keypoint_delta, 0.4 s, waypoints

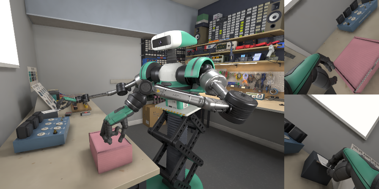R -661 285 1050, -59 67 -45, -53 -74 -41, 1, tips 15 36 124, 24 52 126, 6 53 125, -10 41 63, -21 39 58. L -101 248 471, -5 100 -1, 98 5 18, 21, tips 15 -29 124, 23 -65 125, 6 -65 126, -10 -40 66, -22 -39 59. Base. Camera 371, 0 17 99, 100 1 0

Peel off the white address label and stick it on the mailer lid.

R505449507497497499502504503t500509498i498494498m500496499r500500495l501501497 L500500500504500501496500499t500500500i500500500m500499499r500500500l500499499 B500500500
